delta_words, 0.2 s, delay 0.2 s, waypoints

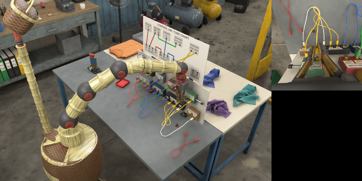R 300 1168 1387, 8 99 6, -63 0 78, 11. Base. Camera 1394, -1 61 79, 100 2 0

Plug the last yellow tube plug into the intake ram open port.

R right 4 up 1 away 3 tipaway 0 close 11 B500500500
